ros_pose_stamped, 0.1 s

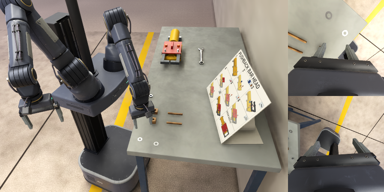R 98 -452 1074, 0 0 -100, -76 -65 0, 110. L 381 -169 887, 0 1 -100, -74 -68 -1, 65. Base. Camera 750 -823 1712, -36 67 -65, 90 42 -7
right_pose: {position: {x: 0.0980, y: -0.4519, z: 1.0740}, orientation: {x: -0.907, y: 0.420, z: 0.000, w: 0.000}}
right_gripper: {position: 0.1100}
left_pose: {position: {x: 0.3805, y: -0.1693, z: 0.8874}, orientation: {x: -0.915, y: 0.402, z: 0.002, w: 0.004}}
left_gripper: {position: 0.0651}
base: {forward: 0.0000, left: 0.0000, turn_left: 0.000}

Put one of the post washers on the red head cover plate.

right_pose: {position: {x: 0.0980, y: -0.4520, z: 1.0738}, orientation: {x: -0.907, y: 0.420, z: 0.000, w: 0.000}}
left_pose: {position: {x: 0.3888, y: -0.2054, z: 0.8836}, orientation: {x: -0.905, y: 0.426, z: -0.001, w: 0.001}}
